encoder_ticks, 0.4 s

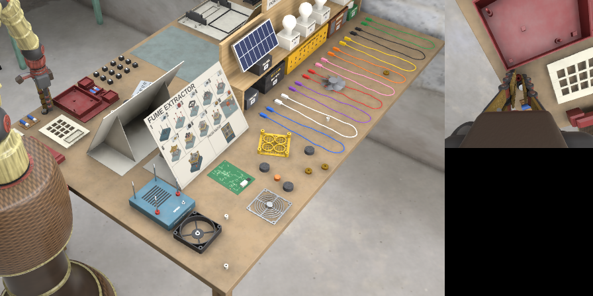R joints -57 26 41 87 0 26 60, 327 459 823, 0 0 -100, -5 -100 0, 12. Torso joints 278. Base. Camera -102 -1406 2323, 41 58 -70, 82 -58 0
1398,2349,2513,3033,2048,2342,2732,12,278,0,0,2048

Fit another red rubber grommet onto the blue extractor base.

1399,2330,2509,3045,2049,2355,2731,0,278,0,0,2048
